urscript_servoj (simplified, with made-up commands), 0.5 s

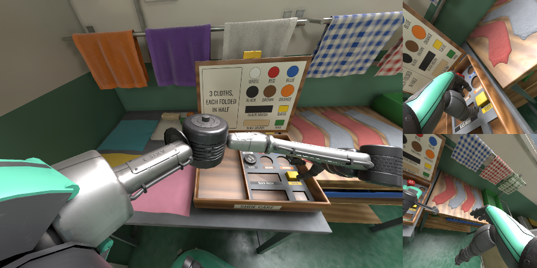R joints 50 113 -18 122 105 -69 24, 404 -378 339, 0 0 -100, 100 0 0, 96, tips 15 -12 123, 21 106 124, 4 106 125, -13 107 122, -28 104 102. L joints 84 -12 -91 68 39 -104 95, 503 -123 72, -3 19 -98, -93 -38 -5, 24, tips 15 -19 125, 15 -73 126, 7 -43 74, -10 -41 66, -21 -39 60. Torso joints 233. Base. Head 26 35. Camera 138 38 491, 65 36 -67, 43 -90 -6
right: servoj([0.8790, 1.9761, -0.3091, 2.1268, 1.8259, -1.1960, 0.4247])
right: rq_move(0)
right: set_thumb([0.015, -0.012, 0.123])
right: set_index([0.021, 0.106, 0.124])
right: set_middle([0.004, 0.106, 0.125])
right: set_ring([-0.013, 0.107, 0.122])
right: set_little([-0.028, 0.104, 0.102])
left: servoj([1.4715, -0.2043, -1.5829, 1.1886, 0.6858, -1.8139, 1.6612])
left: rq_move(191)
left: set_thumb([0.015, -0.019, 0.125])
left: set_index([0.015, -0.073, 0.126])
left: set_middle([0.007, -0.043, 0.074])
left: set_ring([-0.010, -0.041, 0.066])
left: set_little([-0.021, -0.039, 0.060])
set_torso([0.233])
set_base([0.000, 0.000, 0.0000])
set_head([0.4511, 0.6189])

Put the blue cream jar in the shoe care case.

right: servoj([0.8798, 1.9763, -0.3104, 2.1269, 1.8259, -1.1957, 0.4243])
left: servoj([1.5166, 0.1823, -1.5796, 1.7201, 0.6964, -1.7929, 1.6259])
left: rq_move(184)
left: set_thumb([0.015, -0.017, 0.125])
left: set_index([0.014, -0.075, 0.126])
set_base([0.000, 0.000, 0.0007])
